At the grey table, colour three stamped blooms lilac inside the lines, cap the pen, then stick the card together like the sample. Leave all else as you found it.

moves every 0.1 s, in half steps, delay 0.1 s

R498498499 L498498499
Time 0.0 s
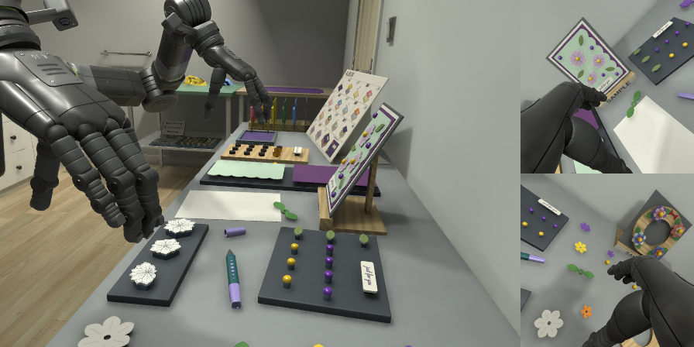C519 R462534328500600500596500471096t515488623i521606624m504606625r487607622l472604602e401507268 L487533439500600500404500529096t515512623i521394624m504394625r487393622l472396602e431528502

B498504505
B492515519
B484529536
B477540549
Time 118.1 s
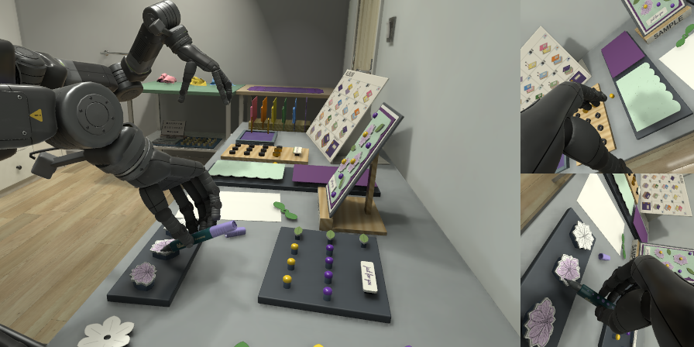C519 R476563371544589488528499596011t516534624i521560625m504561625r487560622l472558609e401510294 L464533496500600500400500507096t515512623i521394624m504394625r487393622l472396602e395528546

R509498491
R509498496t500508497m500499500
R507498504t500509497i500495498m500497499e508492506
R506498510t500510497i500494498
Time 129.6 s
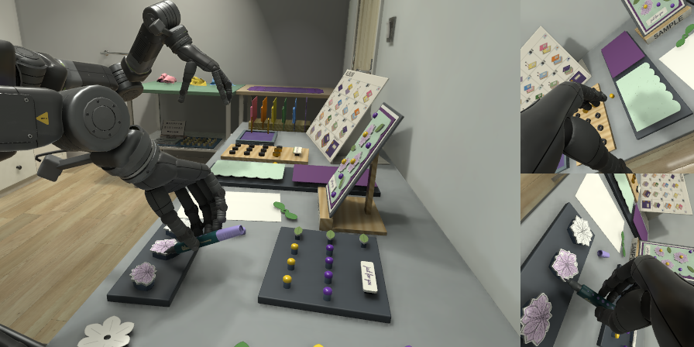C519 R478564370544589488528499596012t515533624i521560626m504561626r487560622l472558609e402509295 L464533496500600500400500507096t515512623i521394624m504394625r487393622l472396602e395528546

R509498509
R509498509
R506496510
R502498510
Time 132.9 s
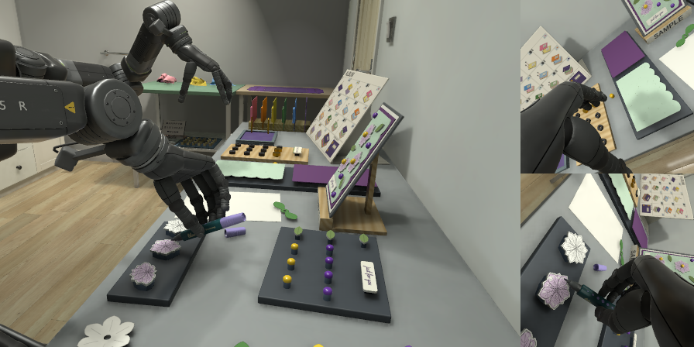C519 R478564380544589488528499596012t515533624i521560625m504561626r487560622l472558609e407508299 L464533496500600500400500507096t515512623i521394624m504394625r487393622l472396602e395528546

R488498496
R488498496
R488498496
R488498496
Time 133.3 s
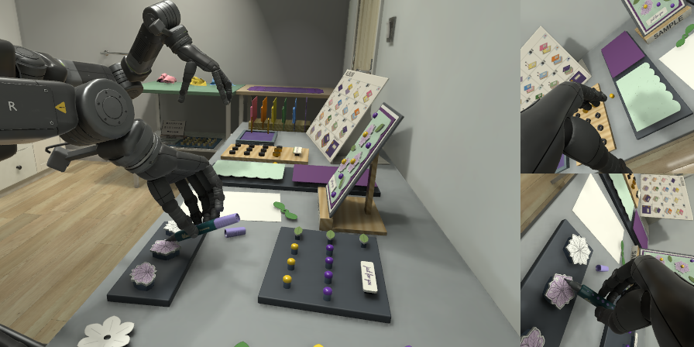C519 R476564379544589488528499596012t515533624i521560625m504561626r487560622l472558609e406508298 L464533496500600500400500507096t515512623i521394624m504394625r487393622l472396602e395528546

R489498494
R489498494
R488498496
R489498499
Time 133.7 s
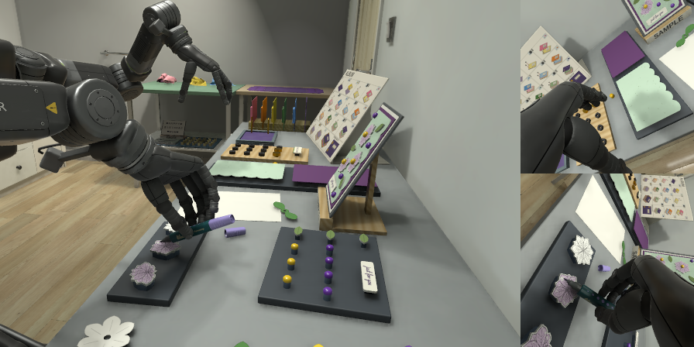C519 R474564378544589488529499596012t515533624i521560625m504561626r487560622l472558609e405508297 L464533496500600500400500507096t515512623i521394624m504394625r487393622l472396602e395528546

R496498495
R500498491
R503498495
R504498502
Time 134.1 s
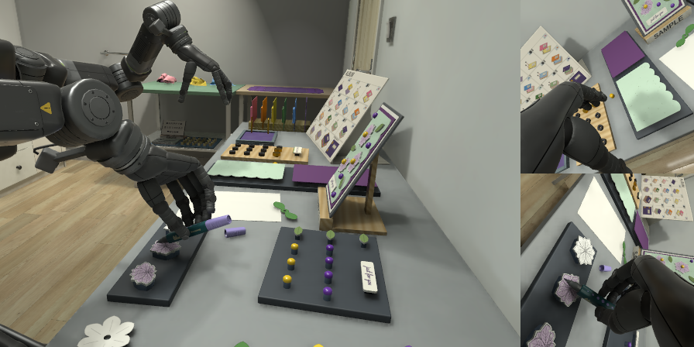C519 R474564377544589488528499596012t515533624i521560625m504561626r487560622l472558609e404509296 L464533496500600500400500507096t515512623i521394624m504394625r487393622l472396602e395528546

R500498500
R497498494
R493498487
R495498488
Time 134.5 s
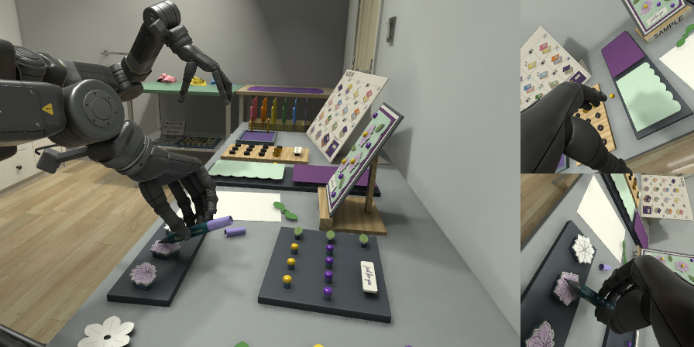C519 R474564377543589488529499596012t515533624i521560625m504561626r487560622l472558609e403509296 L464533496500600500400500507096t515512623i521394624m504394625r487393622l472396602e395528546

R500498491
R505498496
R501498494
R496498491
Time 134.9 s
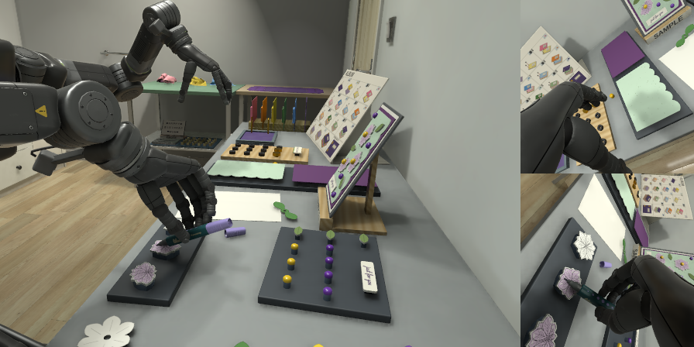C519 R474564375544589488529499596012t515533624i521560625m504561626r487560622l472558609e403509295 L464533496500600500400500507096t515512623i521394624m504394625r487393622l472396602e395528546

R490498488
R492498489e490496493
R499498488e495492497
R507496490
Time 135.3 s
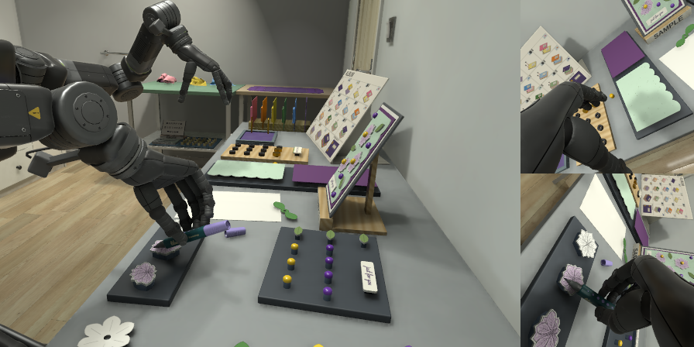C519 R473564373544589488528499596012t515533624i521560625m504561626r487560622l472558609e401508294 L464533496500600500400500507096t515512623i521394624m504394625r487393622l472396602e395528546

R513498493
R512498495
R507498495
hold
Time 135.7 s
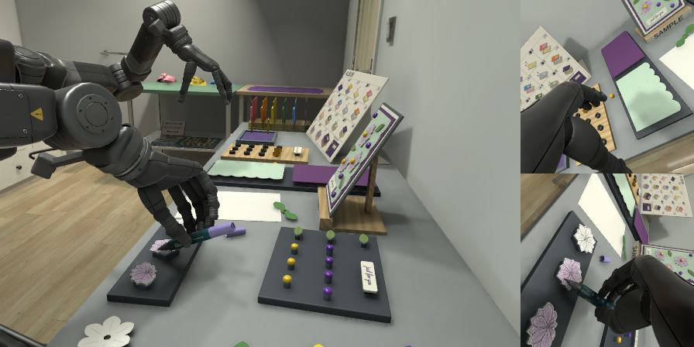C519 R476564372544589488528500596012t515533624i521560625m504561626r487560622l472558609e402508294 L464533496500600500400500507096t515512623i521394624m504394625r487393622l472396602e395528546

hold
R498496499
R499492502
R501486507
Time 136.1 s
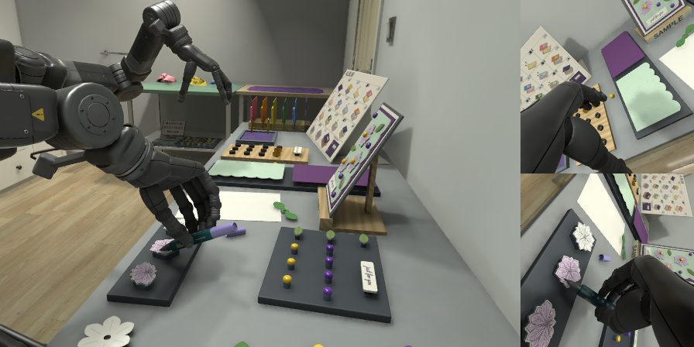C519 R476563372544589488528499596012t515533624i521560626m504561626r487560622l472558609e402508294 L464533496500600500400500507096t515512623i521394624m504394625r487393622l472396602e395528546

R503484515
R509482530
R515482541
R517482549
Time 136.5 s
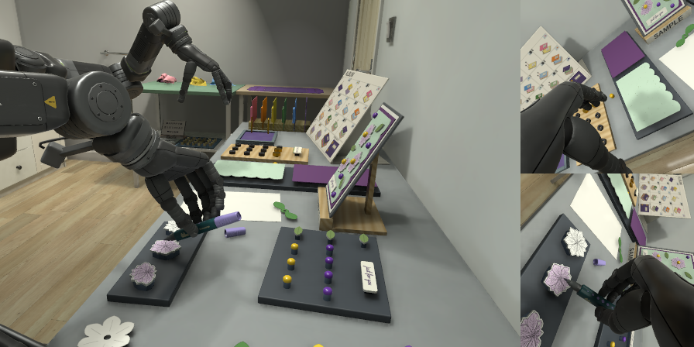C519 R478560377543589487529500596012t515533624i521560626m504561626r487560622l472558609e406507298 L464533496500600500400500507096t515512623i521394624m504394625r487393622l472396602e395528546

R519482555
R517486549
R515488541e530486534
R509490530
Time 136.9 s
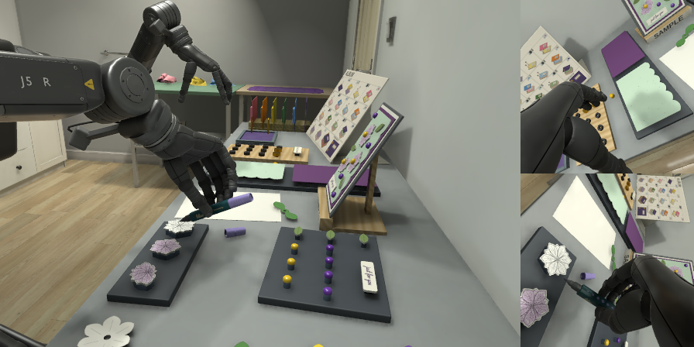C519 R482558388543589487529500596012t515533624i521560625m504561626r487560622l472558609e413505305 L464533496500600500400500507096t515512623i521394624m504394625r487393622l472396602e395528546

R504492518
R501496507
hold
hold
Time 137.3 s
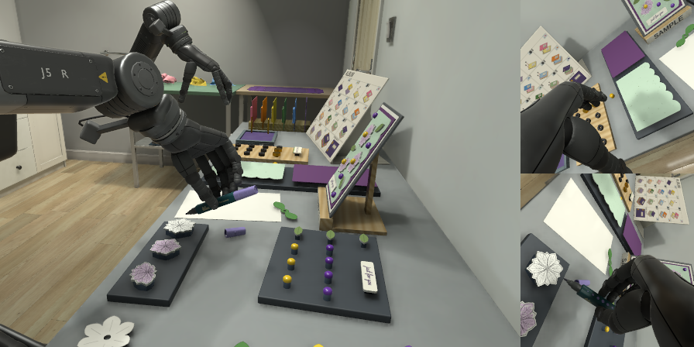C519 R483557390544589487529500596012t515533624i521560625m504561626r487560622l472558609e415504308 L464533496500600500400500507096t515512623i521394624m504394625r487393622l472396602e395528546

hold
R492504503
R487510507
R483518511
R482522513
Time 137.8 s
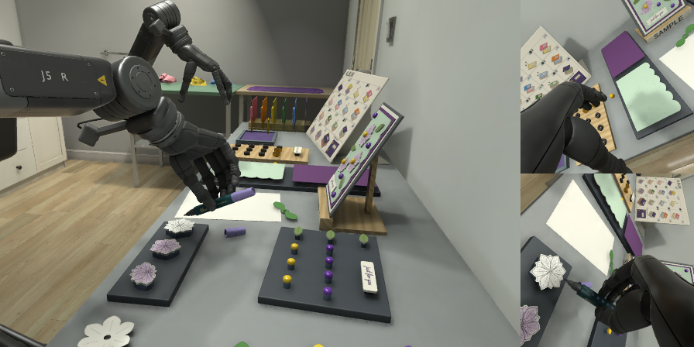C519 R481560392544589487528500596012t515533624i521560626m504561626r487560622l472558609e415504308 L464533496500600500400500507096t515512623i521394624m504394625r487393622l472396602e395528546

R484522510
R491518504
R496512500
R498506499
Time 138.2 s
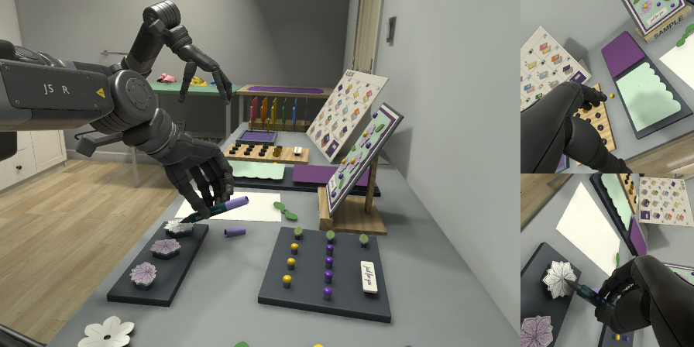C519 R479564393544589487529500596012t515533624i521560626m504561626r487560622l472558609e416507308 L464533496500600500400500507096t515512623i521394624m504394625r487393622l472396602e395528546

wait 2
R498498499
R497498501
R496498498
R494498495
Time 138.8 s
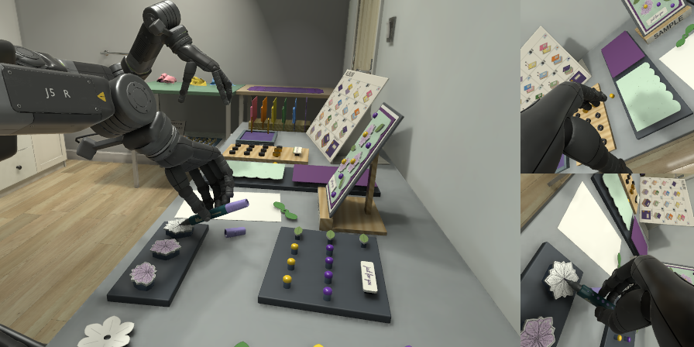C519 R479564394544589488528500596012t515533624i521560625m504561626r487560622l472558609e416507308 L464533496500600500400500507096t515512623i521394624m504394625r487393622l472396602e395528546

R497498492
R503498495
R505498498
R503498504
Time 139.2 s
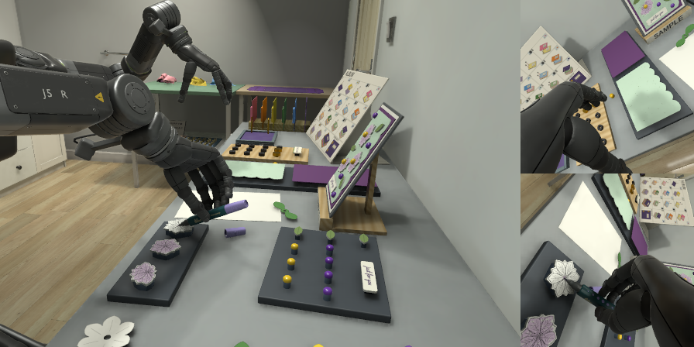C519 R479564393544589487529500596012t515533624i521560625m504561626r487560622l472558609e416507308 L464533496500600500400500507096t515512623i521394624m504394625r487393622l472396602e395528546

R498496508
R494496508
R490498502
R489498494
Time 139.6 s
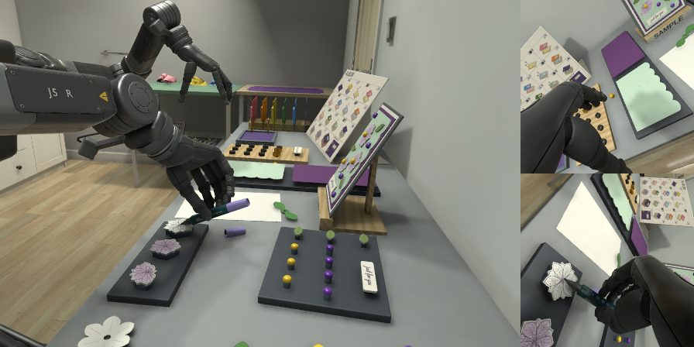C519 R479564394543589488528500596012t515533624i521560625m504561626r487560622l472558609e417507309 L464533496500600500400500507096t515512623i521394624m504394625r487393622l472396602e395528546

R493498487
R498498486
R505498491
R509498496
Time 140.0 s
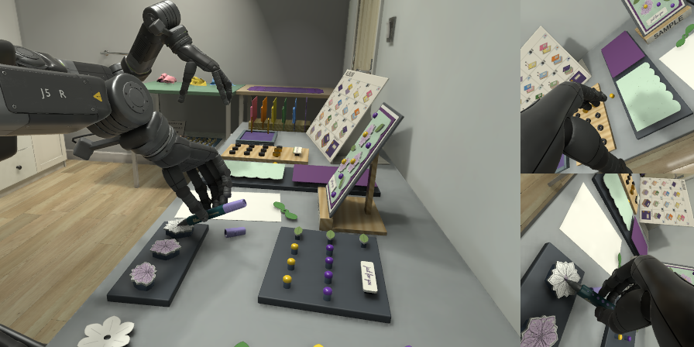C519 R479564392544589488528499596012t515533624i521560625m504561626r487560622l472558609e415507307 L464533496500600500400500507096t515512623i521394624m504394625r487393622l472396602e395528546

R508498502
R505498507
R499498511
R493498510
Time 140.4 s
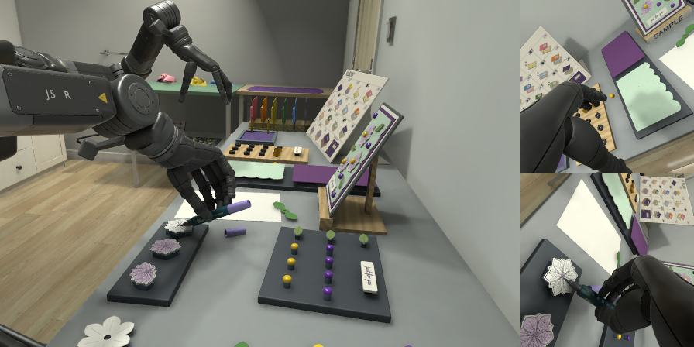C519 R480564393544589488528500596012t515533624i521560625m504561626r487560622l472558609e417507309 L464533496500600500400500507096t515512623i521394624m504394625r487393622l472396602e395528546

R487498504
R484498501e498494499
hold
hold
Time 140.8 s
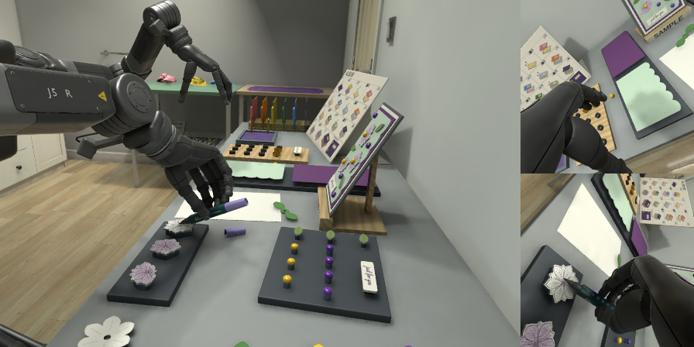C519 R478564395544589487528500596012t515533624i521560625m504561626r487560622l472558609e417506309 L464533496500600500400500507096t515512623i521394624m504394625r487393622l472396602e395528546

hold
R497498492
R497498485
R500498482
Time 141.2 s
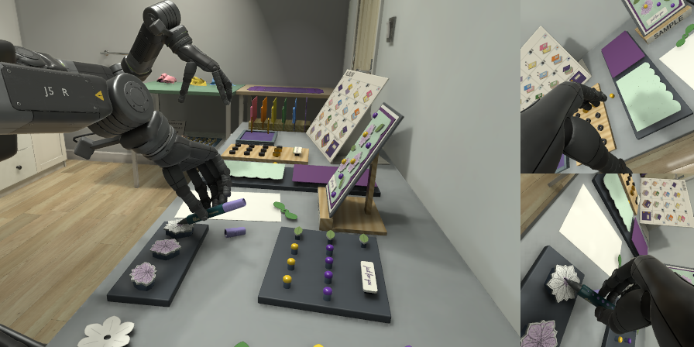C519 R478564393544589487529500596012t515533624i521560625m504561626r487560622l472558609e416507308 L464533496500600500400500507096t515512623i521394624m504394625r487393622l472396602e395528546

R506498485
R513498493
R513498500
R509498509
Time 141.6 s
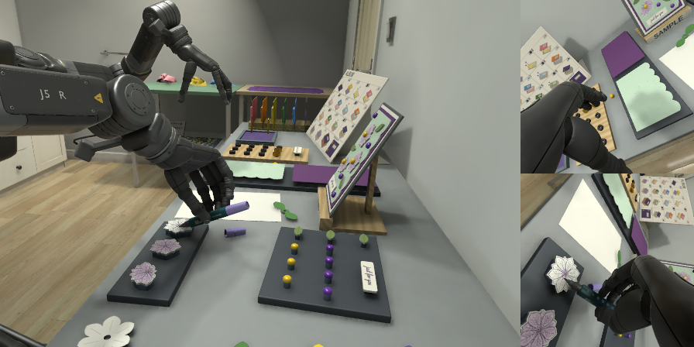C519 R480564392543589488529500596012t515533624i521560625m504561626r487560622l472558609e416507308 L464533496500600500400500507096t515512623i521394624m504394625r487393622l472396602e395528546

R504498513
R497498514
R489496512
R481496506
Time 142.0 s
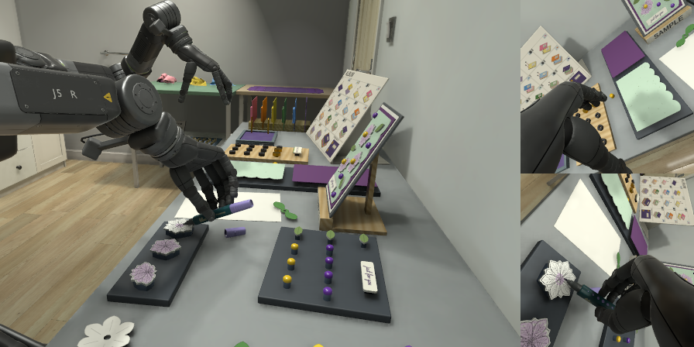C519 R480564395543589487528500596012t515533624i521560625m504561626r487560622l472558609e417507309 L464533496500600500400500507096t515512623i521394624m504394625r487393622l472396602e395528546

R481496497
R486498488
R491498482
R499498479
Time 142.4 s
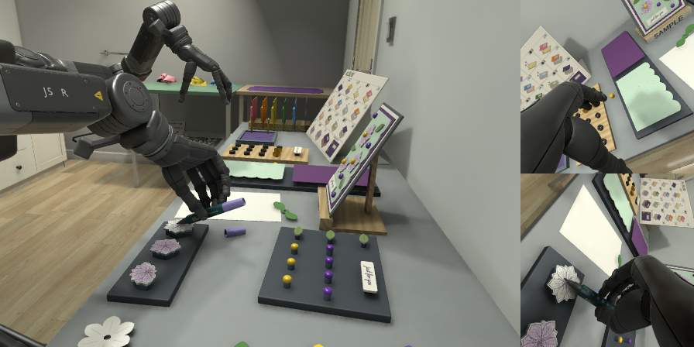C519 R478564393544589488529499596012t515533624i521560625m504561626r487560622l472558609e416507307 L464533496500600500400500507096t515512623i521394624m504394625r487393622l472396602e395528546

R506498483
R514498489
R516498499
R513498509e510494512
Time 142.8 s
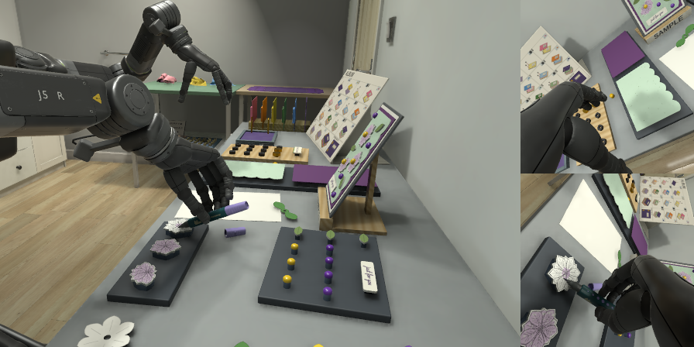C519 R480564391543589488529500596012t515533624i521560625m504561626r487560622l472558609e415507307 L464533496500600500400500507096t515512623i521394624m504394625r487393622l472396602e395528546

R506498514
R499498515
R493498514
R486498511
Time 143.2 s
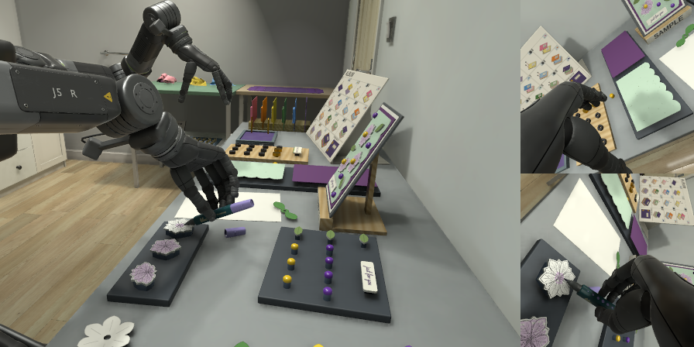C519 R481564394544589487529500596012t515533624i521560625m504561626r487560622l472558609e417506310 L464533496500600500400500507096t515512623i521394624m504394625r487393622l472396602e395528546

R481498506
R481498497
R483498489
R490498481
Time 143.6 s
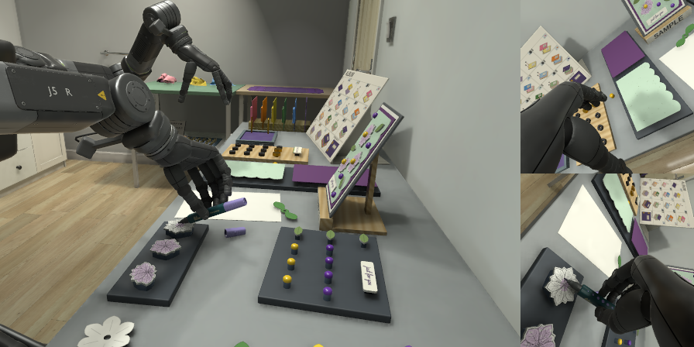C519 R478564395544589488528499596012t515533624i521560625m504561626r487560622l472558609e416507308 L464533496500600500400500507096t515512623i521394624m504394625r487393622l472396602e395528546

R495498479
R503498481
R510498485
R516498490
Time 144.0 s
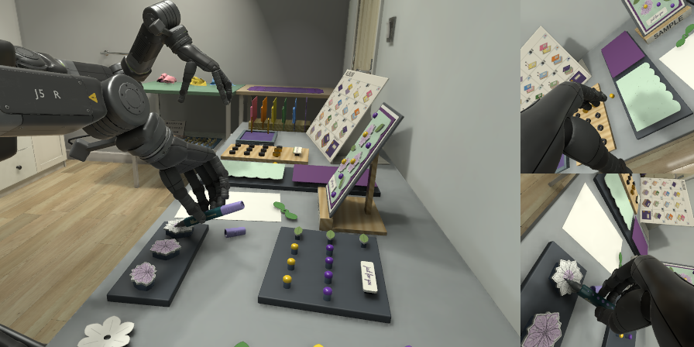C519 R479564391544589488529499596012t515533624i521560625m504561626r487560622l472558609e415507306 L464533496500600500400500507096t515512623i521394624m504394625r487393622l472396602e395528546

R516498499
R512498506
R510496512
R506496514
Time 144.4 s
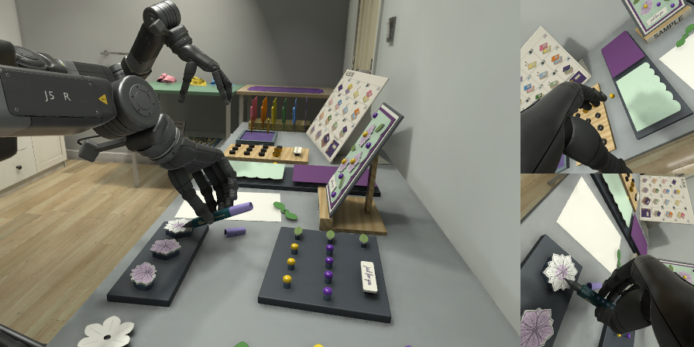C519 R481564392543589488529500596012t515533624i521560625m504561626r487560622l472558609e416507308 L464533496500600500400500507096t515512623i521394624m504394625r487393622l472396602e395528546

R500498518
R493498514e505494507
R486498511e503492506
R481496506
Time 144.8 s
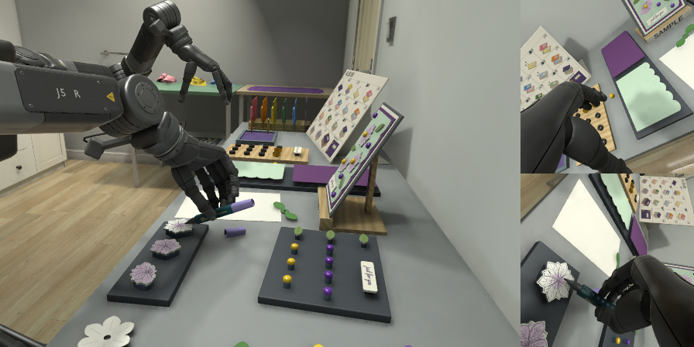C519 R481564395544589487529500596012t515533624i521560625m504561626r487560622l472558609e418506310 L464533496500600500400500507096t515512623i521394624m504394625r487393622l472396602e395528546

R479498501
R483498494
R484498487
R489498483
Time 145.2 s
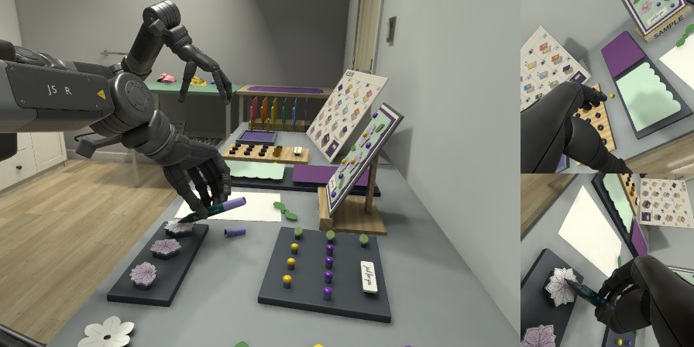C519 R477564395544589488528499596012t515533624i521560625m504561626r487560622l472558609e416506309 L464533496500600500400500507096t515512623i521394624m504394625r487393622l472396602e395528546

R495498479
R501498480
R506498483
R511498488
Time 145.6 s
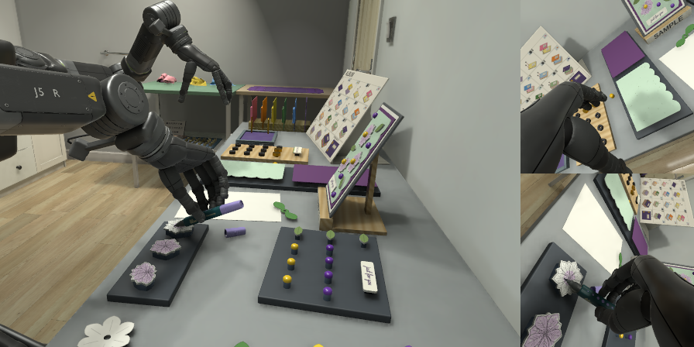C519 R478564391544589488528499596012t515533624i521560625m504561626r487560622l472558609e415506306 L464533496500600500400500507096t515512623i521394624m504394625r487393622l472396602e395528546

R513498493
R514498498
R514498503
R512498508
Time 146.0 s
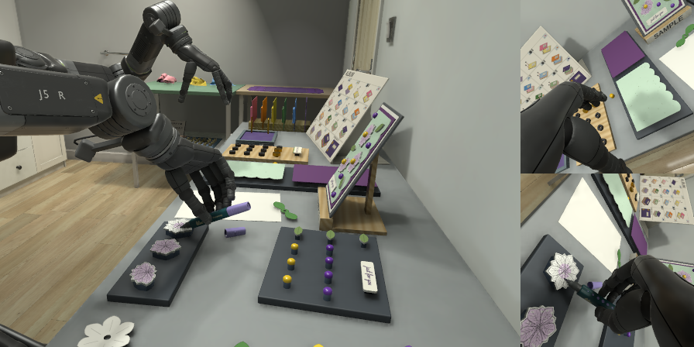C519 R481564391544589488528500596012t515533624i521560625m504561626r487560622l472558609e415507307 L464533496500600500400500507096t515512623i521394624m504394625r487393622l472396602e395528546

R507498513
R502498517
R501498516
R494498515
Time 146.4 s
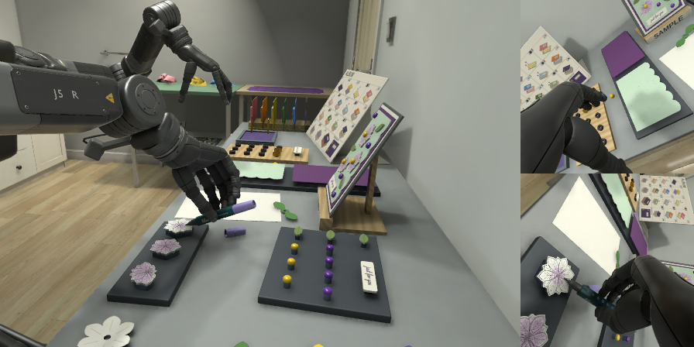C519 R482564394543589487528500596012t515533624i521560625m504561626r487560622l472558609e418507310 L464533496500600500400500507096t515512623i521394624m504394625r487393622l472396602e395528546

R487496511
R483496507
R480498503
R481498497
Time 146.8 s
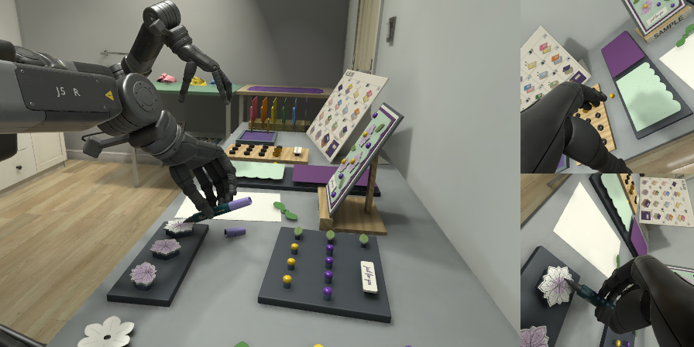C519 R480564396544589488528499596012t515533624i521560625m504561626r487560622l472558609e418507310 L464533496500600500400500507096t515512623i521394624m504394625r487393622l472396602e395528546

R480498494e493494492
hold
R495498497
hold
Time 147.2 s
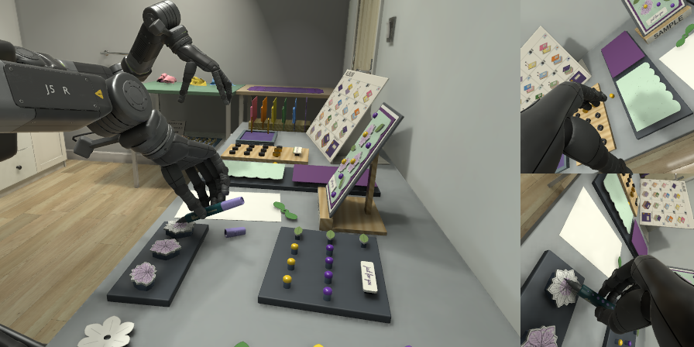C519 R477564396544589488528499596012t515533624i521560625m504561626r487560622l472558609e417506309 L464533496500600500400500507096t515512623i521394624m504394625r487393622l472396602e395528546

hold
R496498491
R492498485
R492498480
R495498479
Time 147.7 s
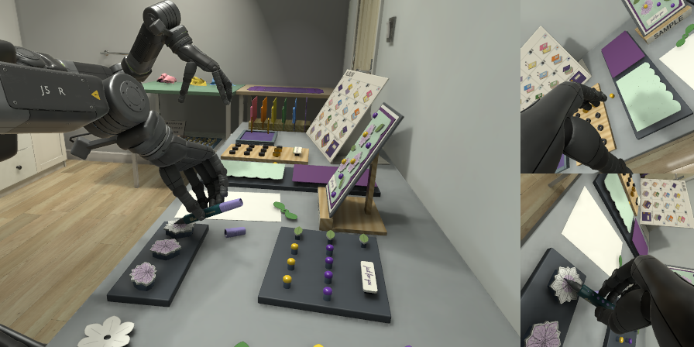C519 R476564393544589488529499596012t515533624i521560625m504561626r487560622l472558609e415506307 L464533496500600500400500507096t515512623i521394624m504394625r487393622l472396602e395528546

R503498481
R508498484
R511498488
R513498493
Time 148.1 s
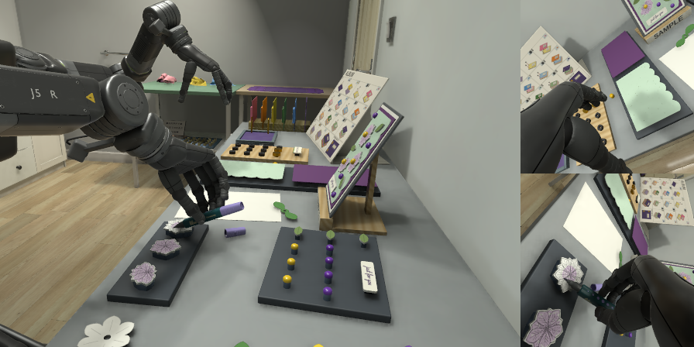C519 R478564390544589488529499596012t515533624i521560625m504561626r487560622l472558609e414506306 L464533496500600500400500507096t515512623i521394624m504394625r487393622l472396602e395528546

R514498498
R516498504
R512498506
R510498507
